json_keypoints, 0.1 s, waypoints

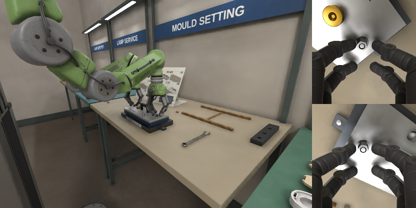R 488 -94 70, 0 0 -100, -55 84 0, 20, tips 19 -18 147, 18 18 146, -18 18 147, -18 -18 146. L 480 134 71, 0 0 -100, -71 70 0, 20, tips 18 18 147, 18 -18 147, -18 -17 146, -18 17 146. Base. Camera 62 -655 325, 57 77 -29, 80 -60 -3
{"right": {"points": [487.4, -93.8, 190.4, 498.7, -110.4, 70.4, 476.8, -77.1, 70.4], "thumb": [18.7, -17.8, 146.9], "index": [18.4, 18.1, 146.2], "middle": [-18.4, 18.4, 146.9], "ring": [-18.4, -17.9, 146.3]}, "left": {"points": [480.0, 134.6, 191.2, 465.8, 148.4, 71.1, 494.4, 120.2, 71.2], "thumb": [18.0, 17.7, 146.6], "index": [18.4, -18.5, 146.6], "middle": [-18.4, -17.3, 146.5], "ring": [-18.4, 17.1, 146.4]}, "base": [0.0, 0.0, 0.000]}

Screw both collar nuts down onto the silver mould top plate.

{"right": {"points": [487.4, -93.8, 190.7, 498.5, -110.3, 70.7, 476.8, -77.2, 70.6], "thumb": [18.7, -17.3, 146.9], "index": [18.4, 17.7, 146.1], "middle": [-18.4, 17.6, 146.0], "ring": [-18.4, -18.0, 146.3]}, "left": {"points": [473.7, 138.7, 191.5, 453.4, 144.5, 71.6, 492.5, 133.5, 71.3], "thumb": [18.1, 17.5, 146.5], "index": [18.4, -18.3, 146.7], "middle": [-18.4, -17.9, 146.6], "ring": [-18.4, 17.1, 146.6]}, "base": [0.1, -0.2, 0.000]}
